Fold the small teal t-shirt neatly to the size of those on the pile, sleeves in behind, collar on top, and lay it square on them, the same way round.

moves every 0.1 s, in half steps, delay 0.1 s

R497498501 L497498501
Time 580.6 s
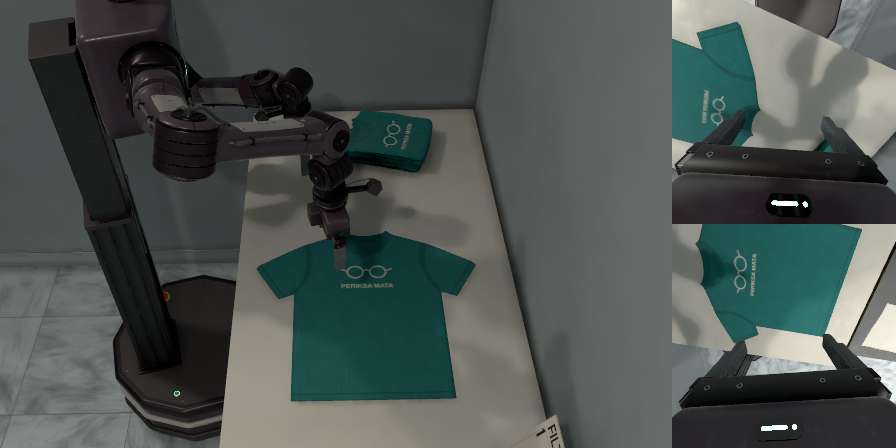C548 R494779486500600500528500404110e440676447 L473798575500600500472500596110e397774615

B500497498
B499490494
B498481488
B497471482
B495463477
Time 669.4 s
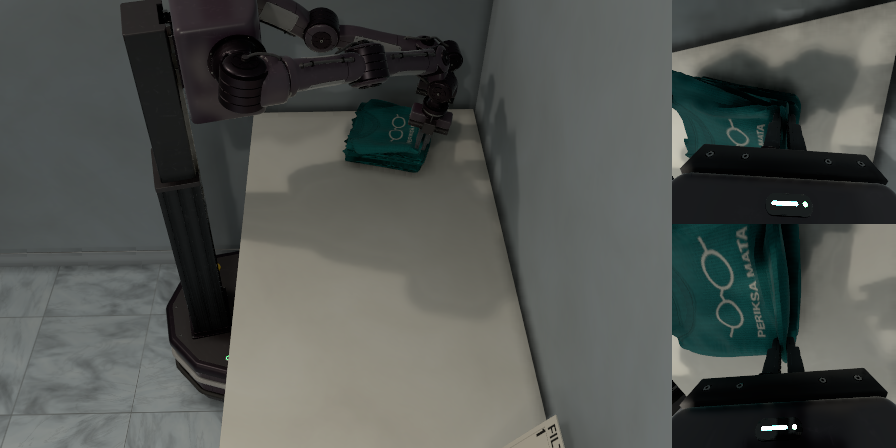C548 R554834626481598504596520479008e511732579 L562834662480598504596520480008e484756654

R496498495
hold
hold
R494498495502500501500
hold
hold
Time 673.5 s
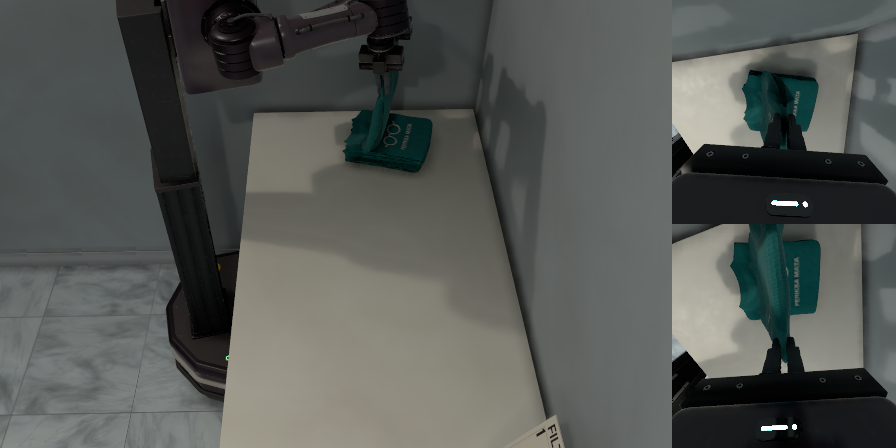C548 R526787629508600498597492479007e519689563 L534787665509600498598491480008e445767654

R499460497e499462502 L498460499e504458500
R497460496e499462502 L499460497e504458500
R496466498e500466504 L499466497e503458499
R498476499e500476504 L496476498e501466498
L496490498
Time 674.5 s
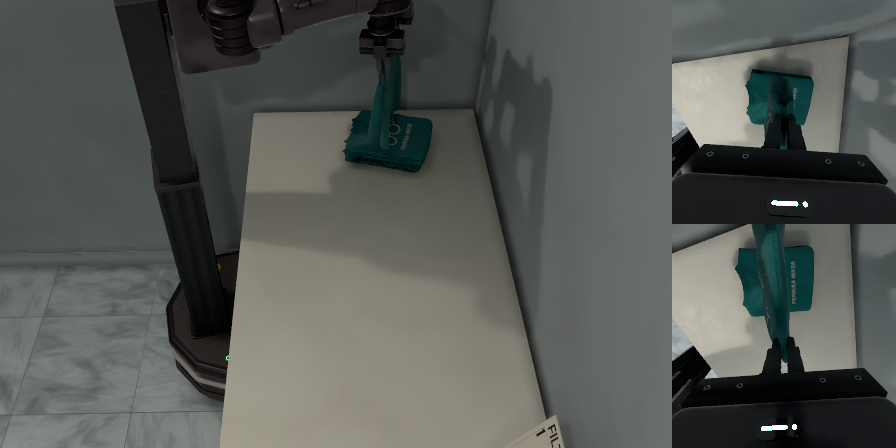C548 R527777629509600498597491479007e519677563 L534777665508600498598491480008e445754654

R496498498
hold
hold
hold
hold
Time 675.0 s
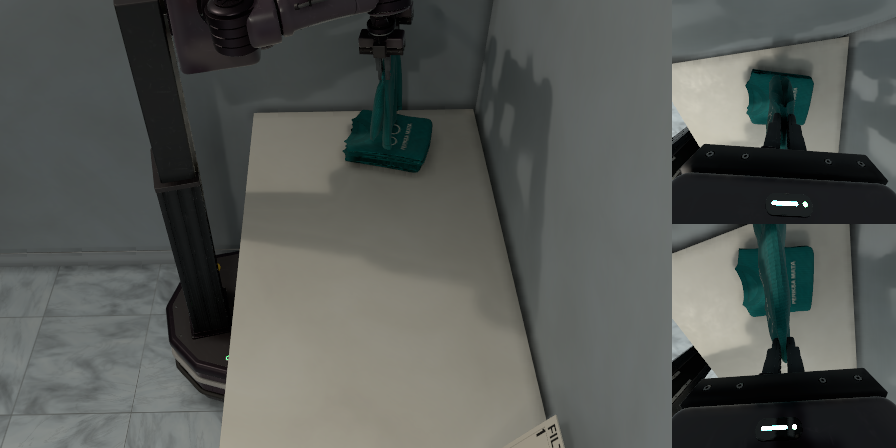C548 R527777629509600498597491479007e519677563 L534777665509600498598491480008e445754654

hold
hold
hold
hold
hold
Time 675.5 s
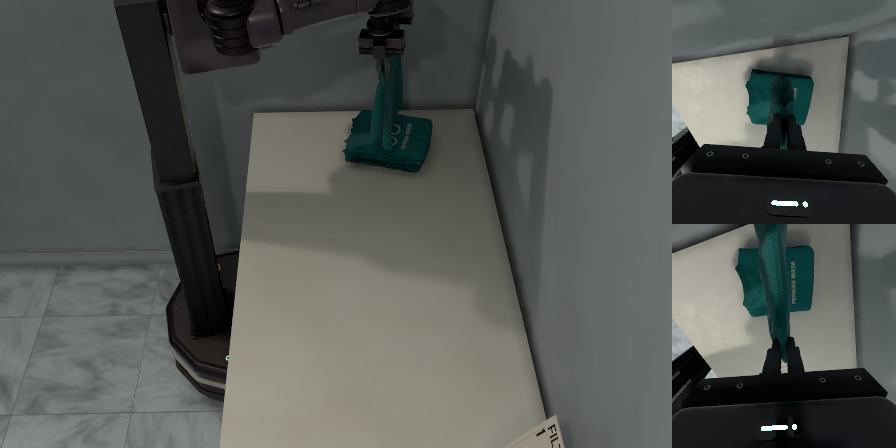C548 R527777629509600498597491479007e519677563 L534777665509600498598491480008e445753654

hold
hold
hold
hold
hold
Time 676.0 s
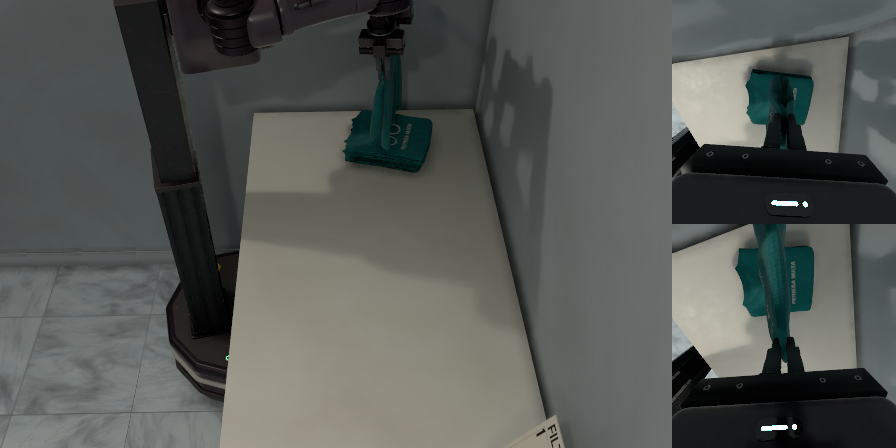C548 R527777629509600498597491479007e519677563 L534777665509600498598491480008e445753654

hold
hold
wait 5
Le505496516
hold
Le507496522
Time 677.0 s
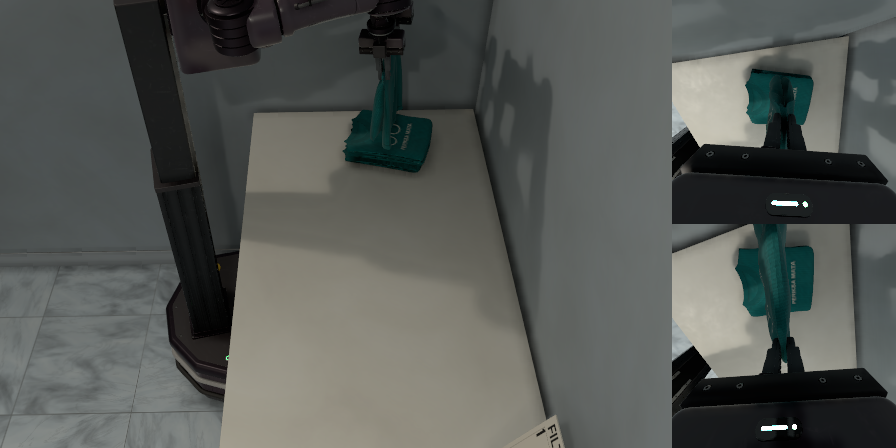C548 R527776629509600498597491479007e519677563 L534776665509600498598491480008e445753656

hold
R496498498503500499500 L497498496498500499500
R497498496506500496500 L496498494496500500500
R498498495511500497500 L497498492493500501500
R497498496513500496500 L497498489489500499500
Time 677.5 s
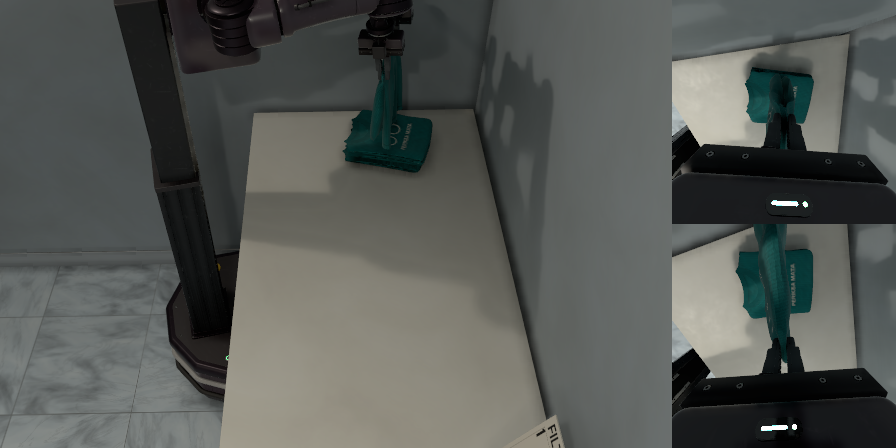C548 R526777629510599501597490479007e520677561 L534777665508600496598491480008e445753658

R497498496516500495500 L496498487488500498500
R497498496519500494500 L495498488487498500500
R497498496520500492500 L496496487486500502500e514496485
R497498496520500492500 L496496487486500502500
R499498497520500492500 L497496487485500499500
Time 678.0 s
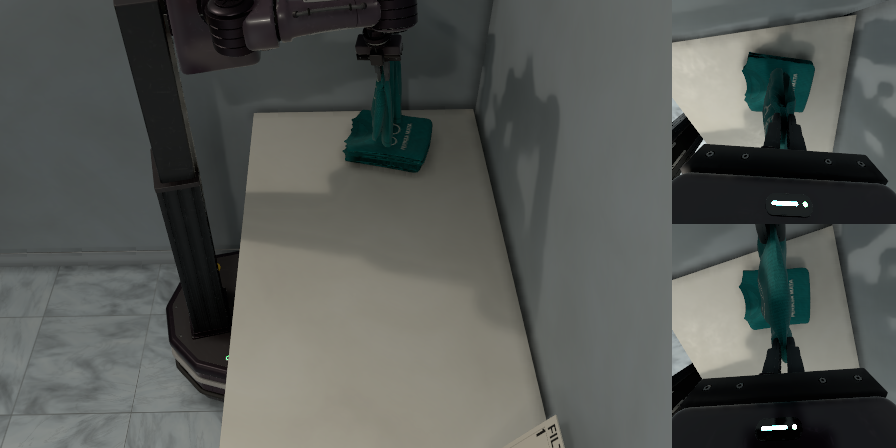C548 R526776628516597520597488477007e522679548 L533776661508598482598488481008e447753651

R498498499519500494500 L495498488487500500500
R496498498516500495500 L495498488488500501500
R496498498512500495500 L496498491491500500500
R496498498509500496500 L496498494494498499500
R498498499506500496500 L496498498496498500500
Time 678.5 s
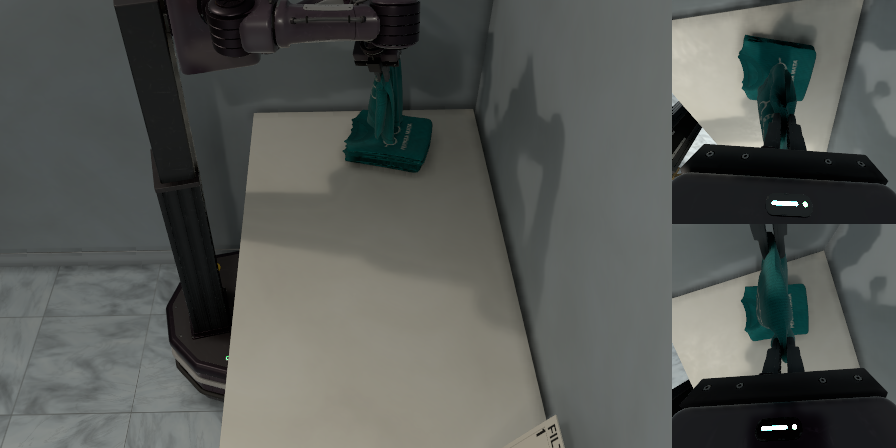C548 R526776628521592532596487475007e523681540 L533776659508596472598487483008e448752647

R497498501503500499500
hold
hold
hold
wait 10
R491498500e500496504 L491498500
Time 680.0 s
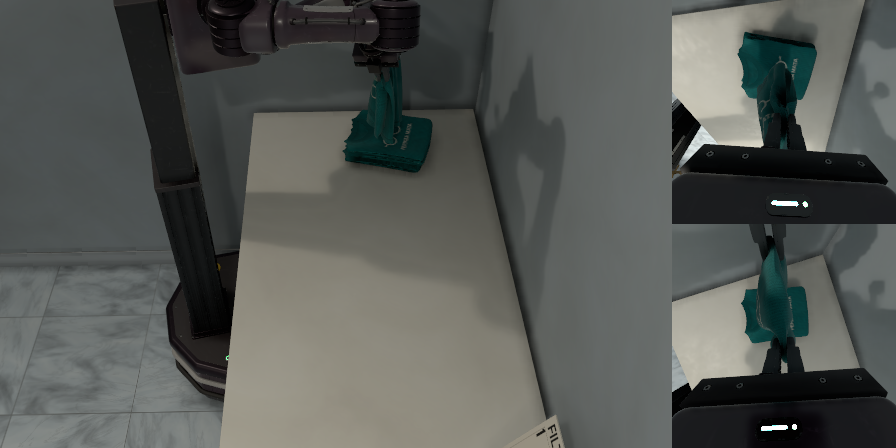C548 R526776628522592534596487475007e523681538 L533776659508595471598487483008e448752646

R486498502e501498507 L486498502501500498500
R482498504501500498500e502500510 L480500503503500499500
R479498505 L479498502503500499500
R478498504 L479498502504500497500
R476500503 L479498502
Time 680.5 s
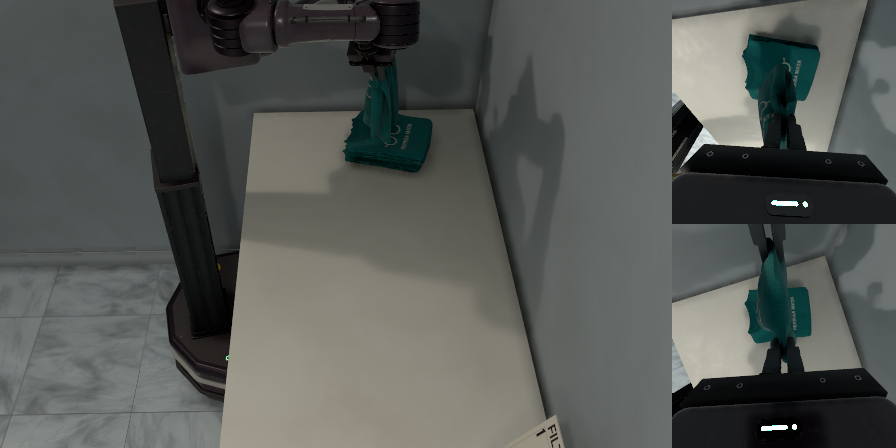C548 R523776629522591534596486475007e523680540 L529776659509596473598486483008e445754646

R477498506503500499500 L476498503503500499500
R477498506 L474500502504500500500
R473498504 L474500502505500498500
R470500505501500498500 L471500503504500497500
R470500507 L470498505504500497500
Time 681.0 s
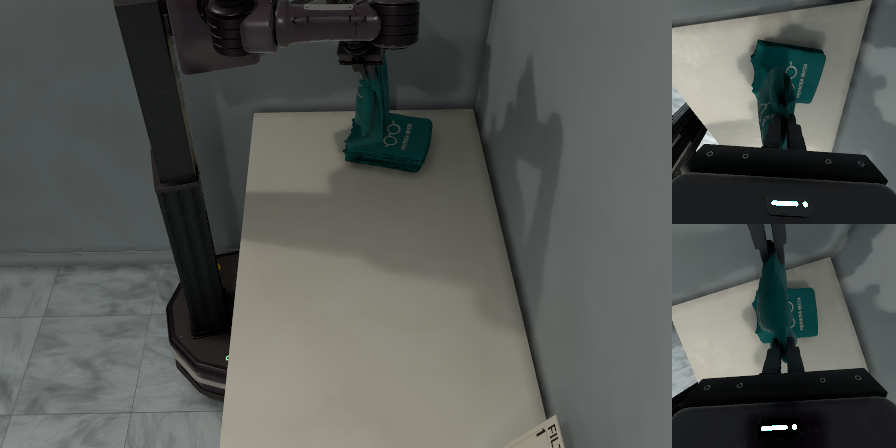C548 R515776631523591535596486474007e523682543 L522776660510597477597485482008e437756647

R470500507503500499500 L470498505505500498500
R470500507 L469500504505500498500
R470500507503500499500e500498518 L467500503505500498500
R467498508e498500521 L466500505505500498500e469502511
R465498507501502498500e501508521 L466500505505500498500
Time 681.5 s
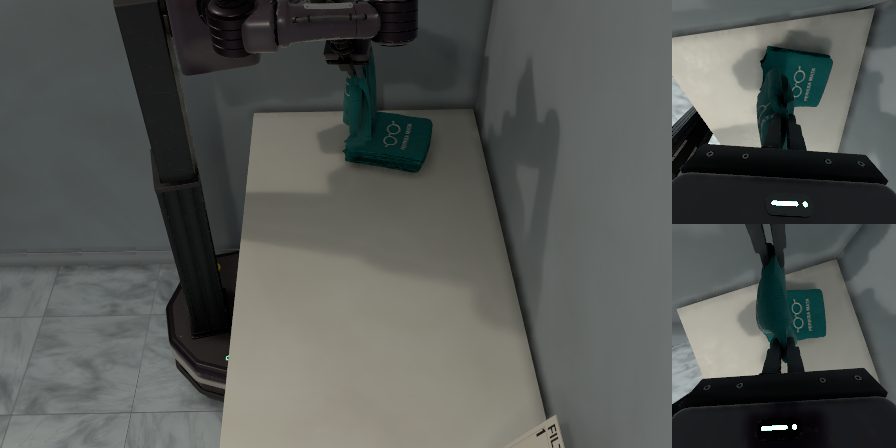C548 R508777633523590537596486474007e523683546 L514777662512598482597485481008e430758648

R465500507e497508523 L466500505505500498500
R465502507503500499500e500508518 L463500506505498498500
R462502508e500512518 L461500507507500499500
R458506508504498502500e497510519 L459504506506500501500
R455508508504498502500e496514521 L454508506505500503500
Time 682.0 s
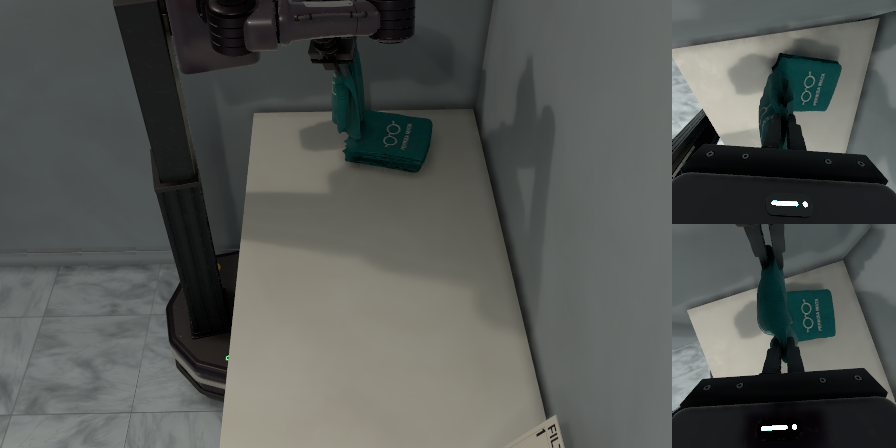C548 R498777635523589538595486474007e522685552 L504777664513598487597485481008e418758651

R455512508504498502500e493518521 L453512507505500503500
R455516508504498502500 L456518507506500501500
R460520508504498502500 L461520505506500501500
R472522506503498504500 L471522503505500503500
R484524501503498504500 L484526501505500503500
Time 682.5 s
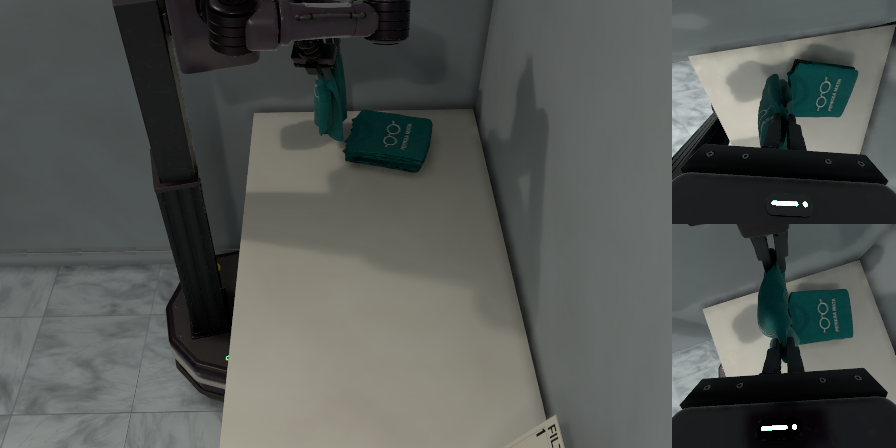C548 R487782638521589541596489475007e520690558 L493782666511599493597488480008e405756651

R498534499503498504500 L498534499504500505500
R508538497503498504500 L508540497502500505500
R515532497501498503500e501506489 L517532498500500504500
R520522497500498504500 L520520497498500504500
R529512497 L529510497
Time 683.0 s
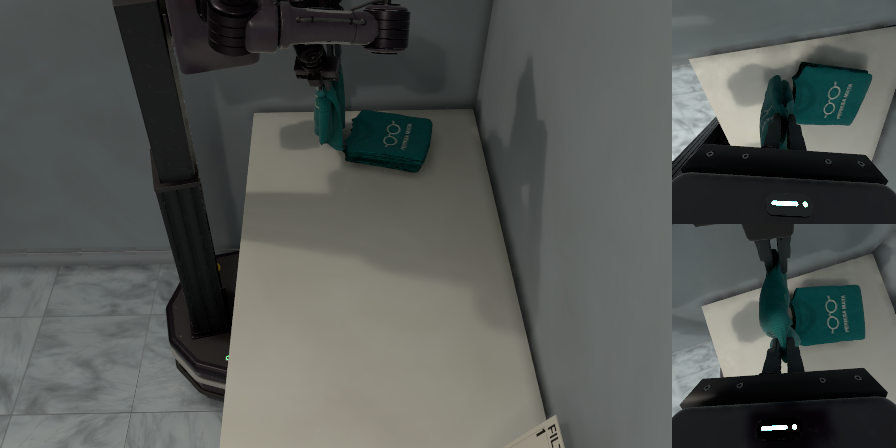C548 R489792638516589543597493477007e520695556 L495791666506600494598493480008e407757651

R537506494496500503500 L536506496497500501500
R541502494496500503500 L541504494
R541504494496500503500 L541504494499500502500
R539506495e502490492 L539506495499500502500
R536508496496498500500 L536508496497500501500
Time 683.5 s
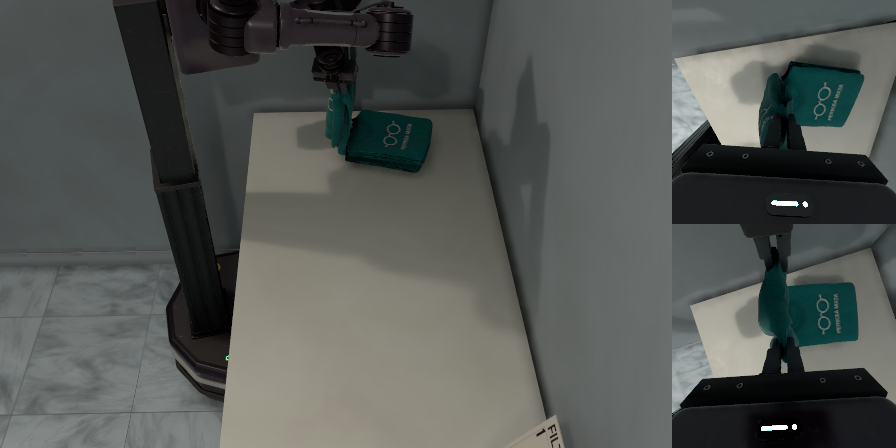C548 R499793638514591540597495477007e521694552 L506793665504600493598495480008e416758652

R534510495496500500500 L535510498
R531512496496500500500 L532512499498500499500
R531514496495500502500 L533514497
R531514496 L531514496
R530514495497500501500 L529514497498500499500
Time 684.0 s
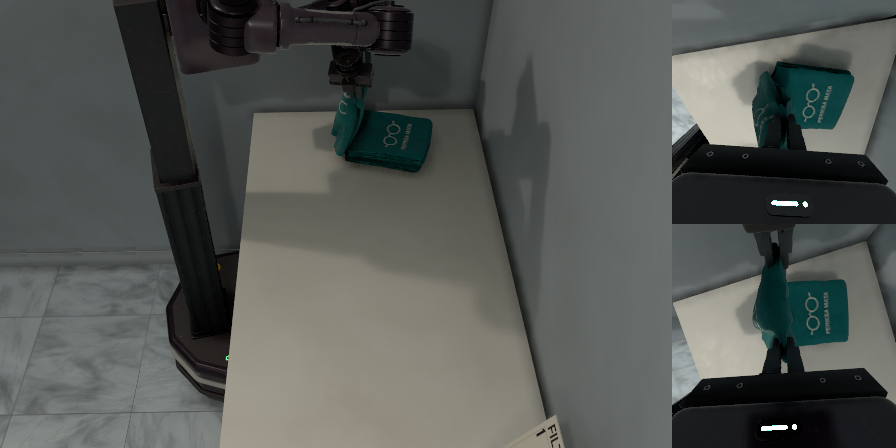C548 R510797637513592536597495478007e521693551 L517798665503600491598495479008e428757650

R528514494496500500500e498502508 L529514497
R527514496496500500500e499498511 L527512496
R527514496496502498500 L525514499499498497500
R524514497495502497500 L523514498497498496500
R521514495 L522514496
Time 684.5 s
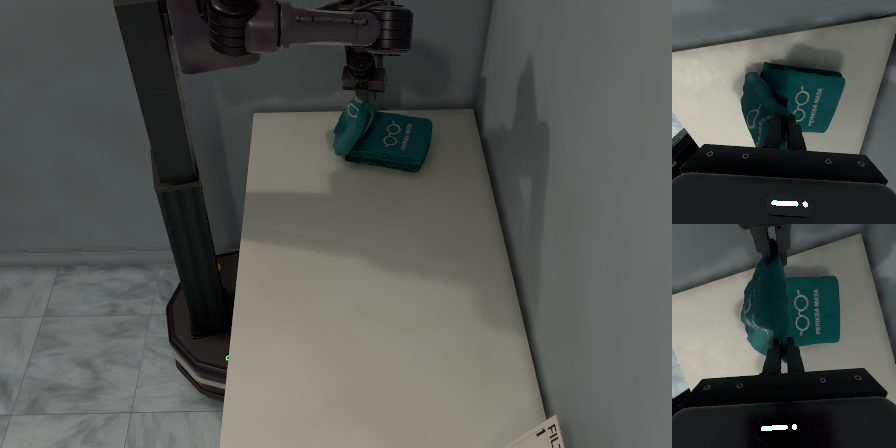C548 R518802636514594532597494477007e521693553 L524802665504599489598494480008e434757649

R521514495496500498500 L522514496499500497500
R521514495496500498500 L520514497499500497500
R518514496496500498500 L518512496499500497500
R516514495496502498500 L515512497499500497500
R514512494496502498500 L515512497499500497500
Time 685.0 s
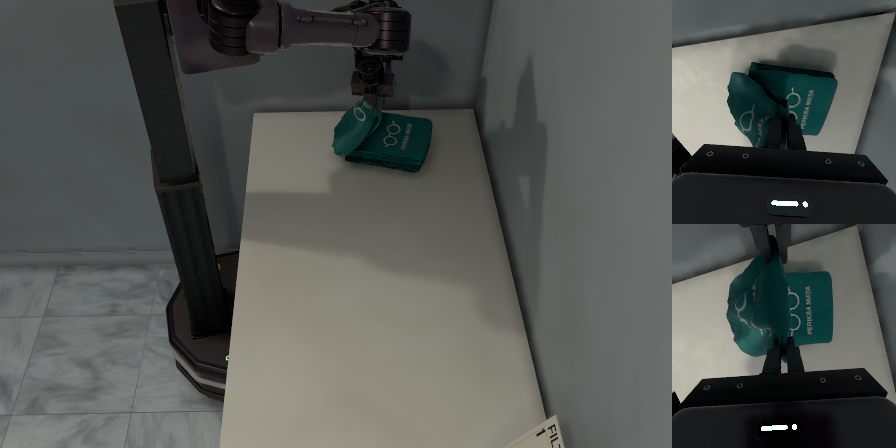C548 R524806635515595528597492477007e520695555 L530806664506599488598492480008e439755647

R513512496496500498500 L515512497499500497500
R513512496 L513510497499500497500
R511510497498500499500 L511510497
R511508497498502499500 L511508497499500497500
R508508497498502499500 L508506497
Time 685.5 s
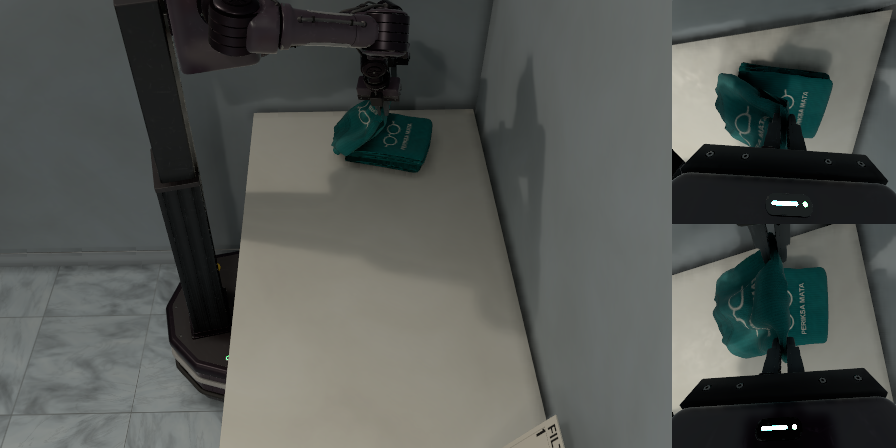C548 R528810634516595526597490477007e520697556 L534810663507599487597490480008e443754646

R504504497498500499500 L503504499
hold
L498498499498498499500
hold
L498498499500500500500
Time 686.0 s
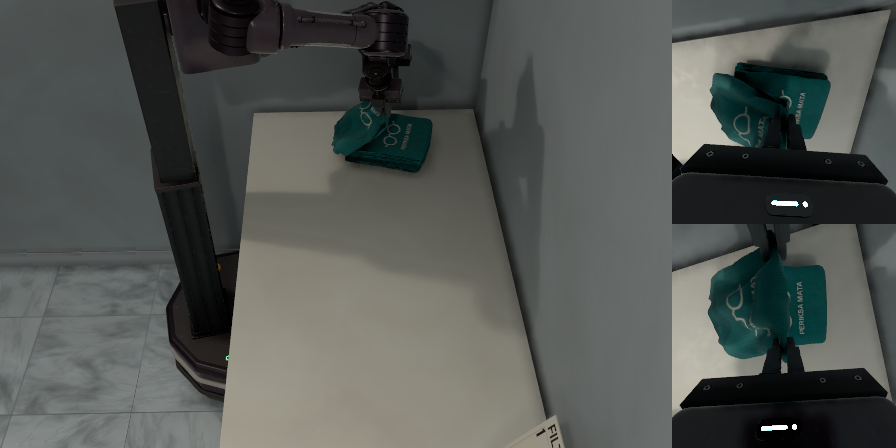C548 R529811634516596525597490477007e519698557 L535811664508599486598489481008e444754645

hold
hold
Re500498504 L498496499e508506502
Re504500502 Le507514504
R498496499e504506497 Le506520505
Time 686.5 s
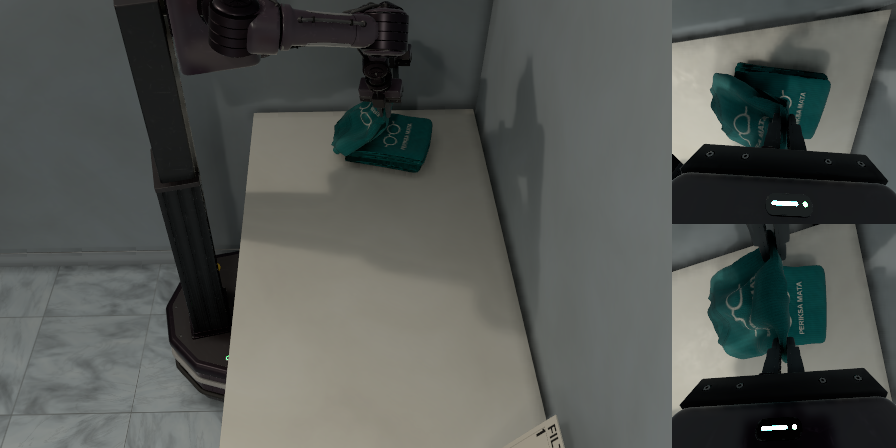C548 R529811634516595525597490477007e520698558 L535811664508599486598489481008e444754645

Re503510495 Le506522505
Re503512495 Le505526507
Re504514493 Le507532508
Re504516493 Le508536511
Re504516493 Le508538511
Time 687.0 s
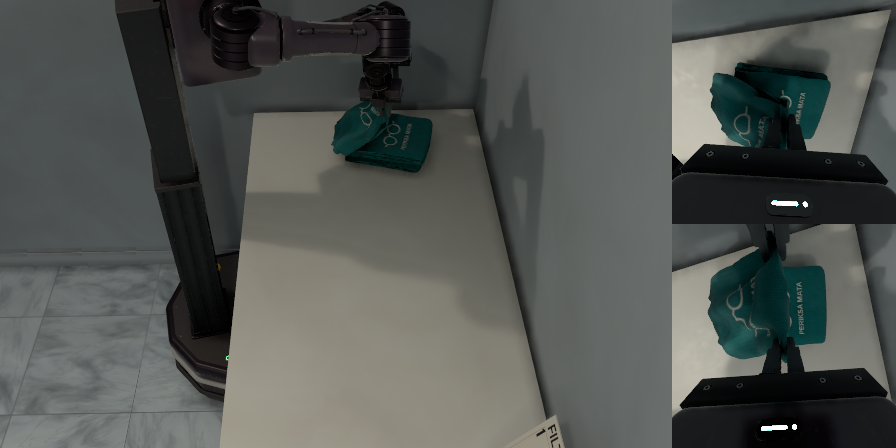C548 R529810634516595525597490477007e521700556 L535811664508599486598489481008e444762647

Re504516493 Le509538509
Re504518493 Le511538510
Re502518492 Le512538511
Re502518492 Le512538511
Re501518494 Le513536509
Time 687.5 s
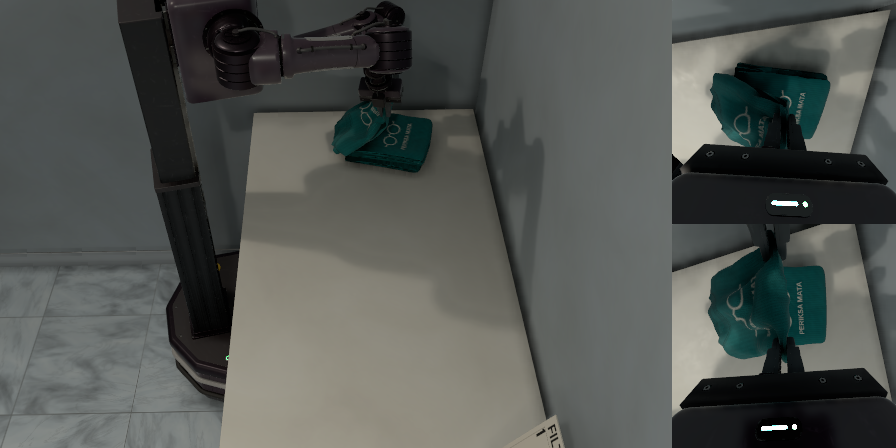C548 R529810634516595525597490477007e522705553 L535810664508599486597489480008e445773650

Re500518496 Le513532509
R496500498e500516496 Le513530509
Re500514496 Le512526506
Re499514497 Le511522505
Re499512497 L499500497e511518505
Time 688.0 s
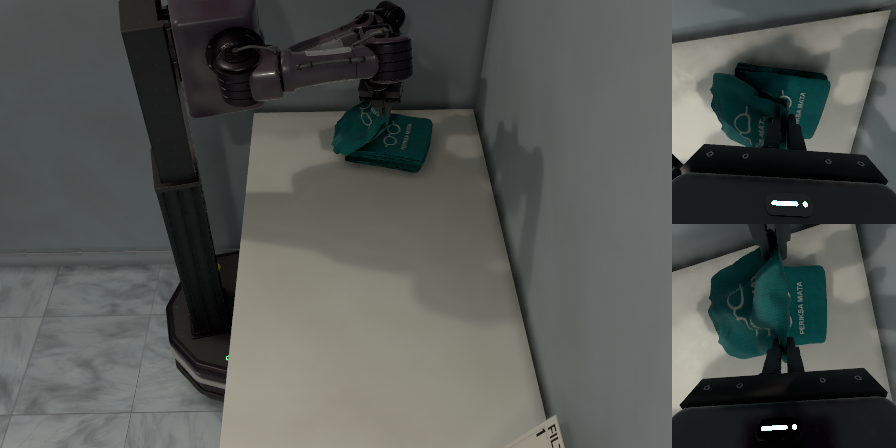C548 R529810634516595525597490477007e522709551 L535810664508599486598489481008e447784653

R498500499 Le510514503
L498500499
hold
hold
hold
hold
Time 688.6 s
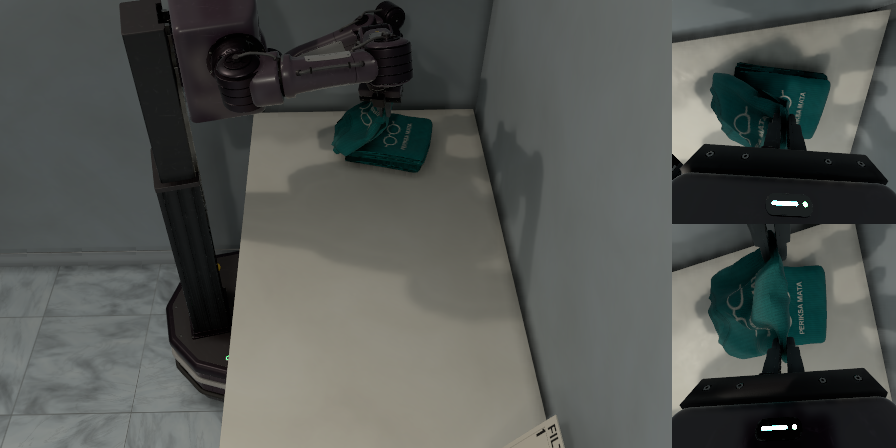C548 R529810634516596525597490477007e522710551 L535811664508599486598489481008e448786653

R501502498 L500500500
R504504497 L503502499
R505506498499500502500 L507504499502500501500
R510508498498500504500 L511508501
R514510498498498504500 L512510502501500503500
R514512498498498504500 L515512501503500504500
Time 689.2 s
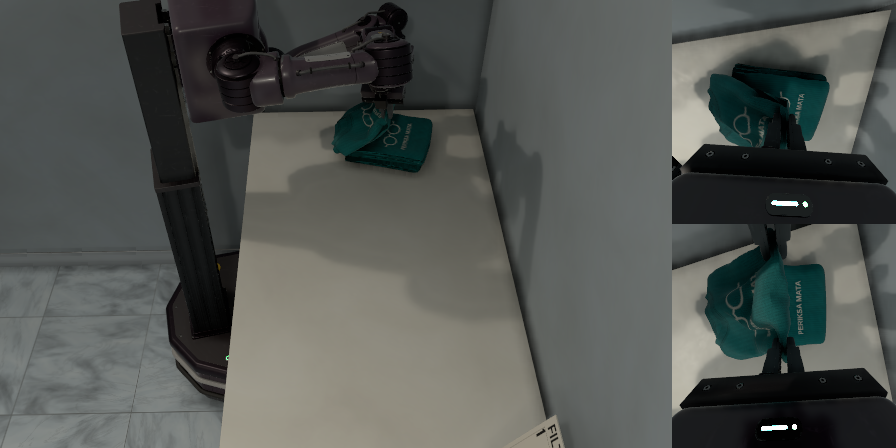C548 R531812634514596524597491477007e522712551 L537812664507599487598491480008e450785653

R517514498498500504500 L518514500503500504500
R519516498497500505500 L518516500503500504500
R521518499497498505500 L521516502504500502500
R523520498497498505500 L524520501503500504500
R523522498496500507500 L525520499504500505500
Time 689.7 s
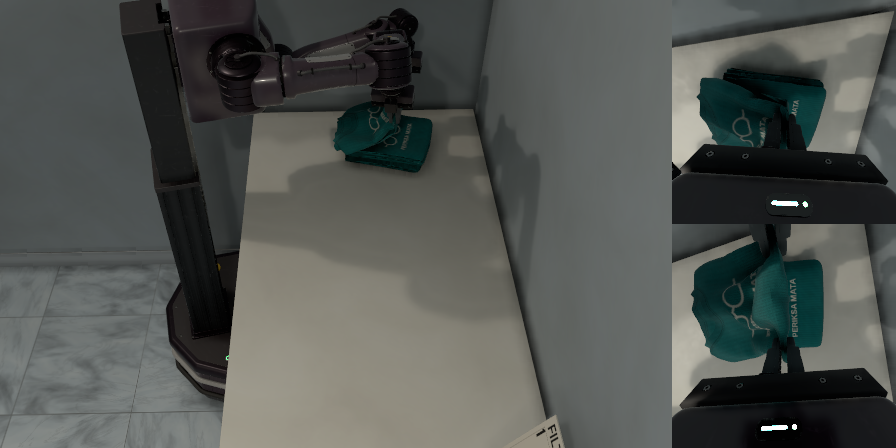C548 R537817634509597522598495479007e522715554 L543817665503599490598495480008e456782654

R524522497495500509500 L524520501504500505500
R523522494495498511500 L522522500505500507500
R522524491493498510500 L523524498507500508500
R522526489493498510500 L523524498507502508500
R523524487492498512500 L523522498505500507500
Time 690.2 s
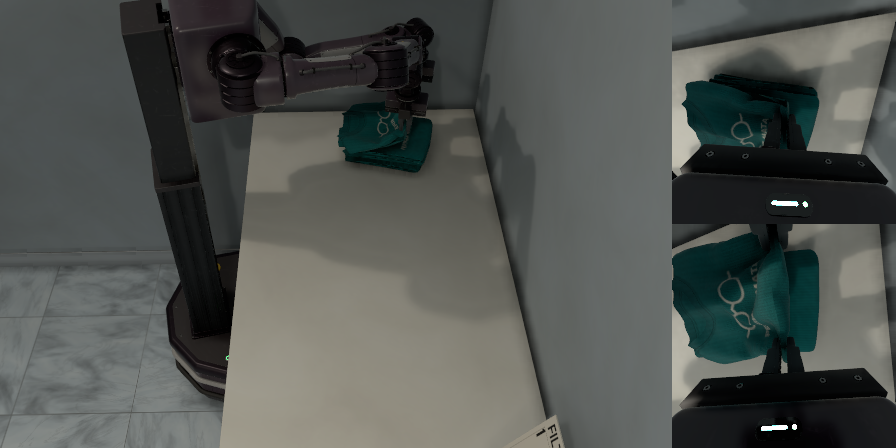C548 R544824633501599517598503480007e521719559 L550823665496600494598503480008e463777655

R521522486492500512500 L522520496505500507500
R516520486493500510500 L521520495507500508500
R517518484493498510500 L518518496505500507500
R515516483493500510500 L516516495505500507500
R513514484494500508500 L514514494506500505500
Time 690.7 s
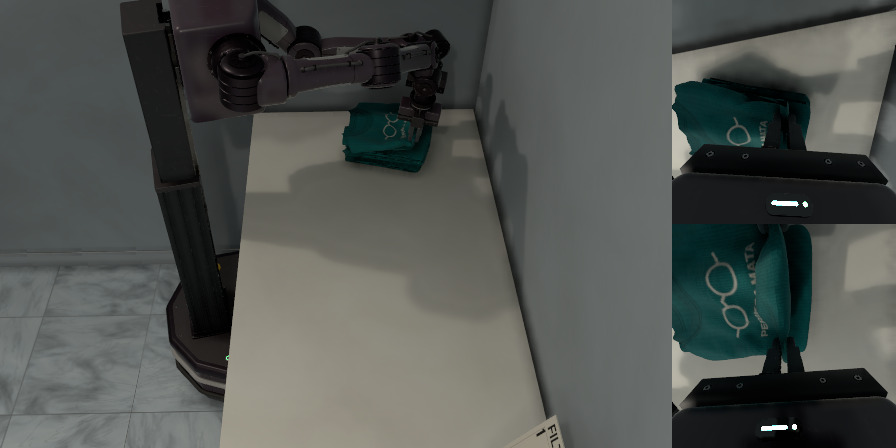C548 R550831629489599509597513480007e516726571 L557830664487599500597513479008e476766654

R510512485496500507500 L513510493504500505500
R507508486496500507500 L510508494504500505500
R505506487495500504500 L508504493503500504500
R503502490496500503500e482518527 L503502495501500503500
R500500491e486516518 L497500496502500501500
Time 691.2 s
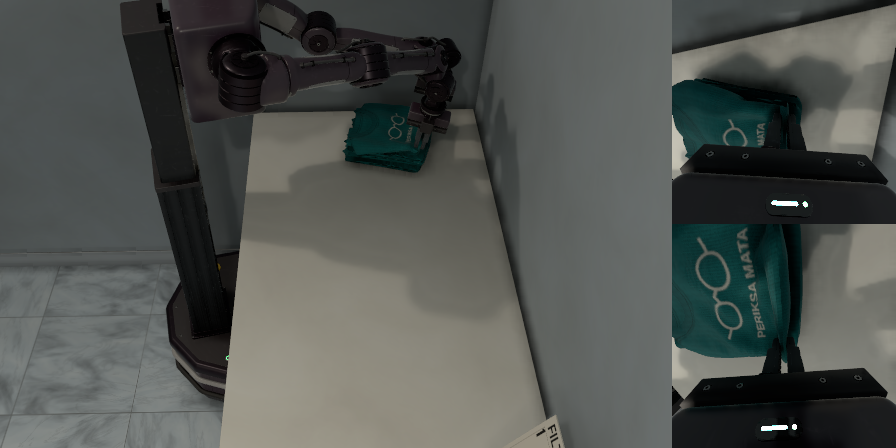C548 R554834627483598505596518480008e511731578 L561834663482598503596518480008e483757653

Re490512511 L495498497
hold
hold
hold
hold
R494498495
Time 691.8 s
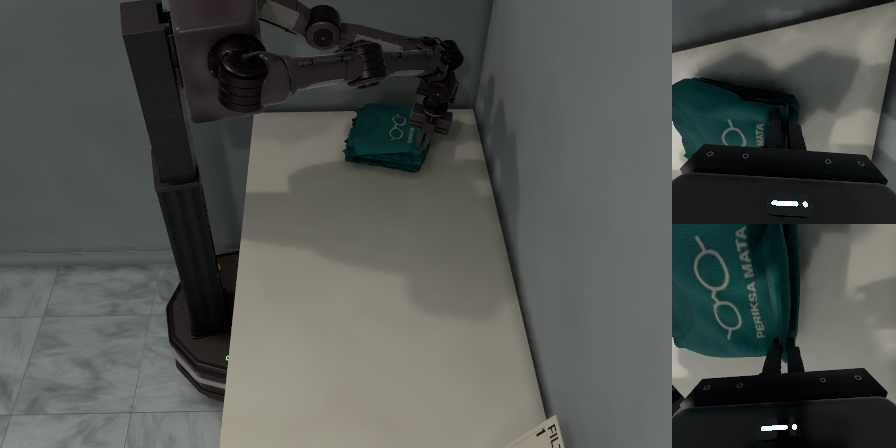C548 R554834626482598504596518479008e510732580 L562834662482598504596519480008e485753653

R493498492
R491496491
hold
hold
hold
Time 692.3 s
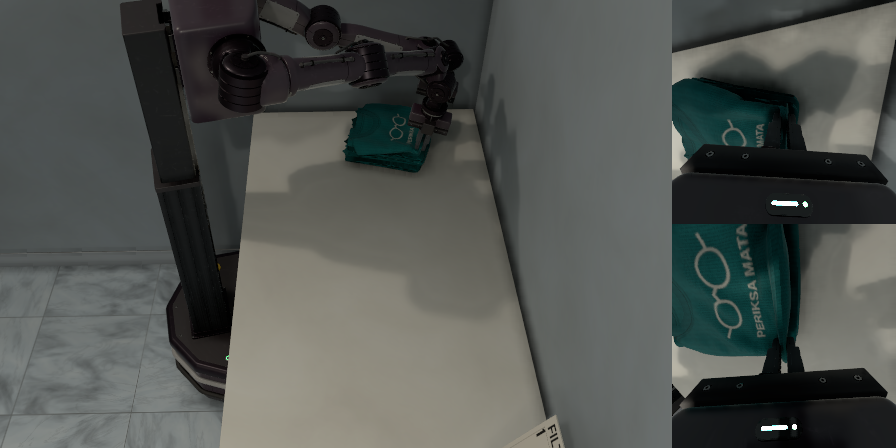C548 R554834625482598504596518479008e511732579 L562834662482598504596519480008e485753653

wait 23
R496498495500500500511 L491496500500500500510
hold
hold
hold
hold
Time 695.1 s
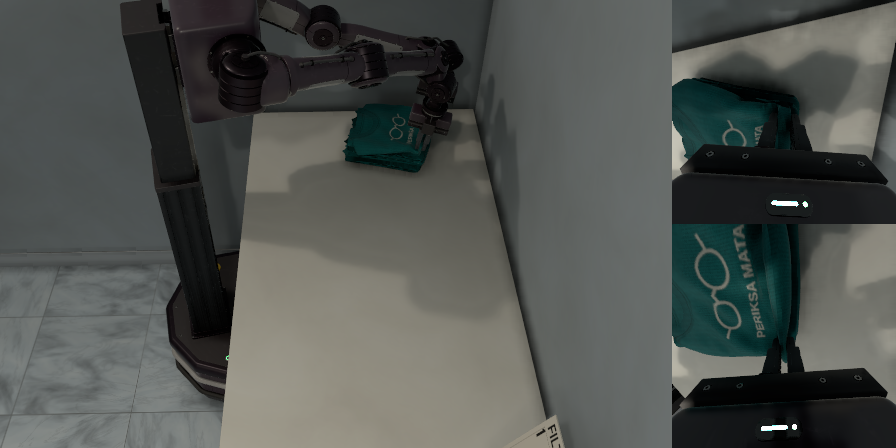C548 R554834626482598504596519479009e511732579 L562834662482598504596519480018e485753653

hold
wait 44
R494496495500500500510 L492496498500500500510
R496496495 L494494499
R498496495499500497500 L496492498500500496500
R505496494499500493500 L502492496499500493500
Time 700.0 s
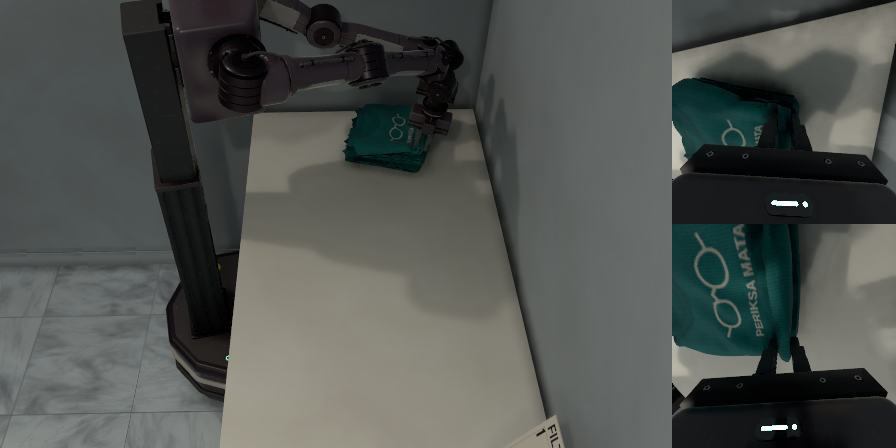C548 R554834625482598504596519479019e511732579 L562834662481598504596519480018e486752653

R512494490498500490509 L507496495499500493500
R516494490498500490500 L517492493498500490500
R516494490498500490500 L515490492497500487503
R511488492497500489500 L507486495497500487500
R503482495497500487504 L501480498497500487500
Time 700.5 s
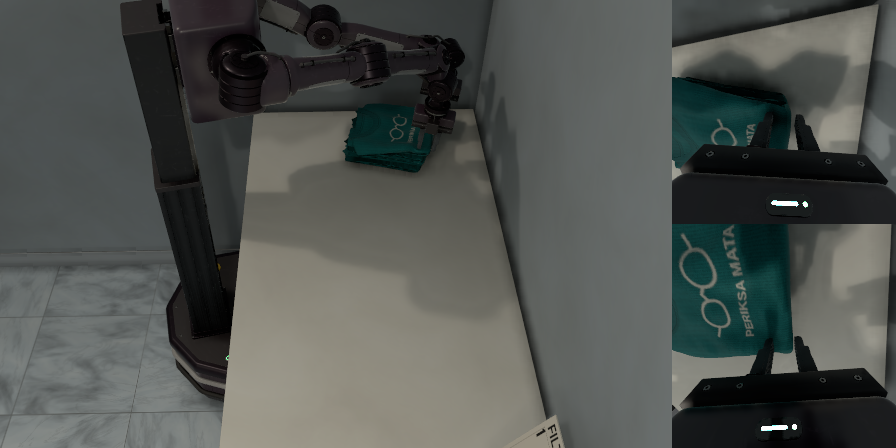C548 R559833624490599502597510479029e512730578 L567833661490599502597510480031e485754653

R498474495497500487500 L497474501497500489503
R498470495497500489503 L496470500498500490505
R497470496498500490500 L496468498498500490500
R495472497498500490503 L494472499498500490503
R490474497497500492500 L491474500498500490500
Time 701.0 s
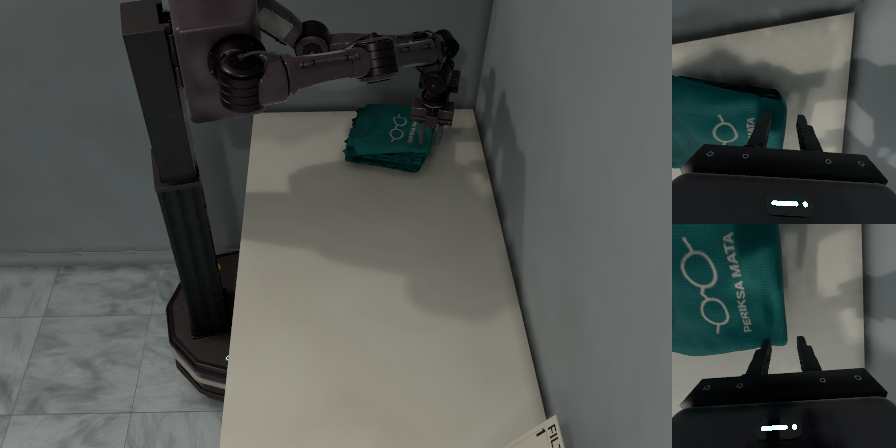C548 R560826624502600500598498479039e517721570 L568826661502600500598498480039e476766652

R486476502497500492500 L486476502497500492500
R481478502497500492500 L483478502497500492500
R479480501499500493504 L480480503499500493505
R479482502499500493500 L480482503499500493500
R479484501499500493500 L480484503499500493500
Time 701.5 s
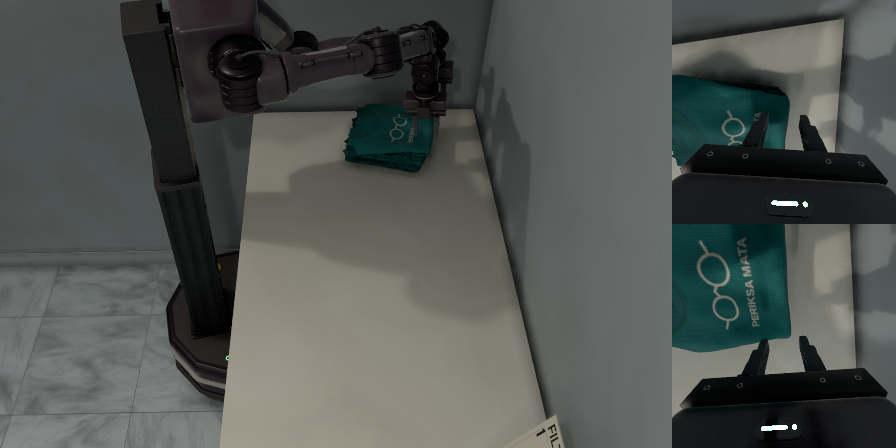C548 R556821624509600498597491480043e518717567 L565820662509600498597491479044e470773653

R481486502498500495500 L480488503498500495500
R485488503500500496500 L481490502499500497500
R488494501 L488494501499500497500
R495498497500500500503
hold
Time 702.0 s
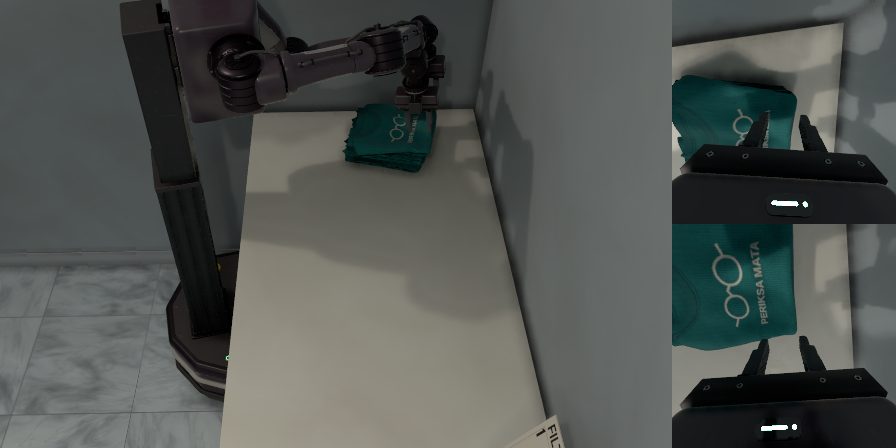C548 R552818625514599498597486480043e519714565 L560818662514599497597486480044e464777653

hold
hold
hold
hold
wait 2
R499500502
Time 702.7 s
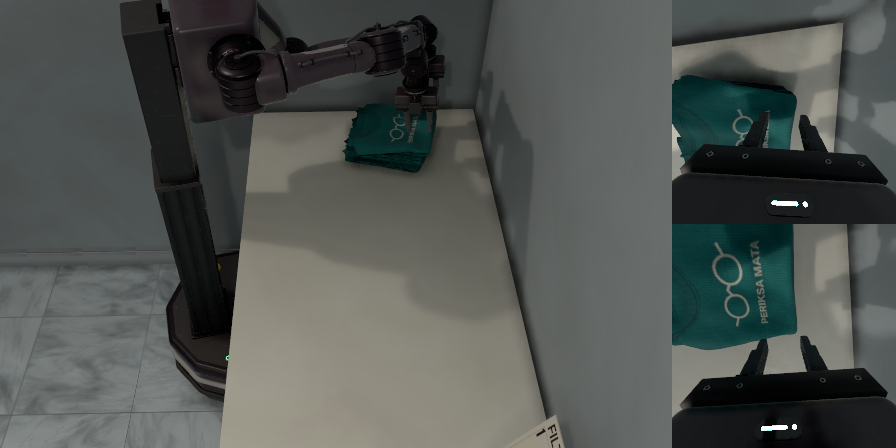C548 R552818625513599497597486480046e519714566 L560818662514599497597486480044e464777653

R501500503
hold
hold
R488498501 L488498501
R479498502 L478498500
